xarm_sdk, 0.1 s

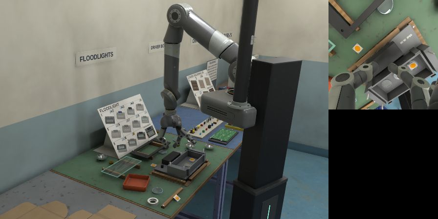R 401 118 120, -2 -5 -100, -33 -94 5, 21, tips 0 -23 176, 30 124 157, 0 21 178, -30 122 159. Base. Camera -852 1114 830, 76 -57 -31, -59 -81 4
arm.set_servo_cartesian([400.7, 117.8, 120.1, 177.0, 0.0, -19.5])
arm.set_gripper_position(117)
arm.move_thumb(0.0, -23.3, 175.7)
arm.move_index(30.3, 124.4, 157.2)
arm.move_middle(0.0, 21.0, 177.8)
arm.move_ring(-30.3, 122.5, 159.0)
base.move(0.0, 0.0, 0.0)

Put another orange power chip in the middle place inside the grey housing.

arm.set_servo_cartesian([422.5, 150.5, 113.8, 178.4, -0.1, -2.3])
arm.set_gripper_position(119)
arm.move_thumb(0.0, -23.6, 175.6)
arm.move_index(30.3, 124.7, 156.9)
arm.move_middle(0.0, 21.3, 177.7)
arm.move_ring(-30.3, 125.6, 155.9)
base.move(-0.1, 0.0, 0.0)
